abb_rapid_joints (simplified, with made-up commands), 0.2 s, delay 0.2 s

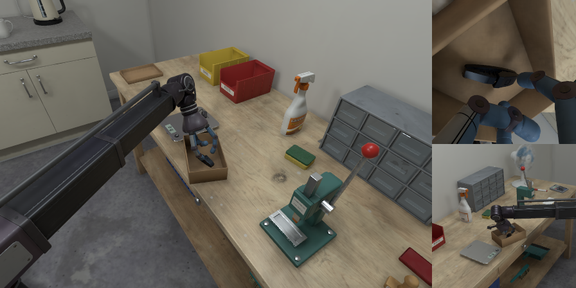R joints 58 200 215 -28 -102 112, 383 -742 45, -50 -7 -86, -86 -11 50, 40, tips 0 29 102, 23 13 147, -25 14 148. Torso joints 578. Camera -171 -391 673, 61 -44 -67, -56 -83 4
MoveAbsJ [57.8,200.2,215.4,-28.1,-101.9,111.8], v10, fine, tool0;
g_MoveTo 39.7;
Set_thumb [0.0,28.5,101.8];
Set_index [23.3,13.2,146.9];
Set_middle [-24.5,14.1,147.8];
Set_torso [577.5];

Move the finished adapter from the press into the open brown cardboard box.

MoveAbsJ [57.6,200.8,216.1,-28.9,-102.3,111.8], v150, fine, tool0;
g_MoveTo 38.5;
Set_thumb [0.0,28.5,102.8];
Set_index [23.9,13.2,147.2];
Set_middle [-22.5,13.1,146.8];
Set_torso [625.6];
